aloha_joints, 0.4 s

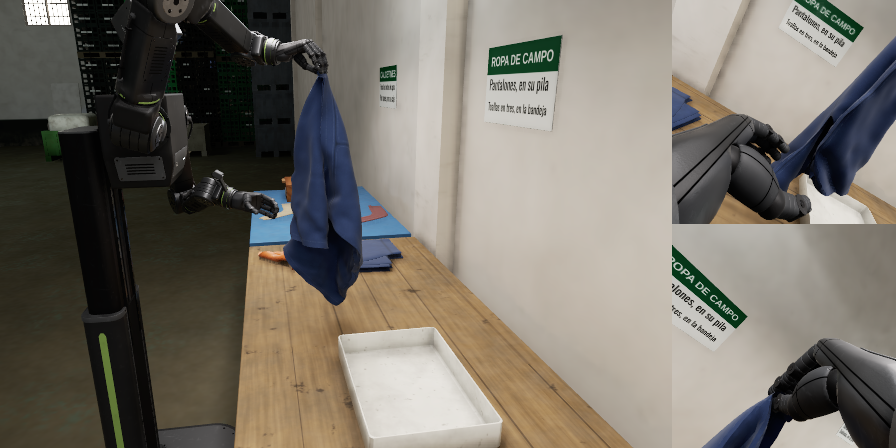R joints 162 26 -130 123 62 -79 111, 511 -136 1511, 67 -24 -71, 67 -24 71, 0, tips 10 33 105, 19 41 105, 4 44 106, -11 38 103, -23 40 92. L joints -4 27 -60 136 -45 -53 132, 351 -35 1138, 45 -85 -28, -88 -47 0, 49, tips 13 -9 104, 18 -71 105, 4 -70 105, -10 -71 102, -23 -73 92. Torso joints 928. Base. Camera 363 -1360 1470, 14 95 -28, 99 -15 -1
[-0.071, 0.479, -1.039, 2.382, -0.780, -0.932, 2.311, 0.61, 0.013, -0.009, 0.104, 0.018, -0.071, 0.105, 0.004, -0.070, 0.105, -0.010, -0.071, 0.102, -0.023, -0.073, 0.092, 2.825, 0.447, -2.261, 2.152, 1.075, -1.381, 1.936, 0.00, 0.010, 0.033, 0.105, 0.019, 0.041, 0.105, 0.004, 0.044, 0.106, -0.011, 0.038, 0.103, -0.023, 0.040, 0.092, 0.928, 0.000, 0.000, 0.000]

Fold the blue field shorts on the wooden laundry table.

[-0.166, 0.398, -1.064, 2.387, -0.984, -1.048, 2.340, 0.62, 0.013, -0.008, 0.104, 0.018, -0.070, 0.106, 0.004, -0.070, 0.105, -0.010, -0.071, 0.102, -0.023, -0.073, 0.092, 2.776, 0.391, -2.250, 2.080, 1.061, -1.376, 1.945, 0.00, 0.017, 0.067, 0.086, 0.015, 0.022, 0.095, 0.004, 0.032, 0.100, -0.011, 0.038, 0.102, -0.023, 0.040, 0.092, 0.928, 0.000, 0.000, 0.000]
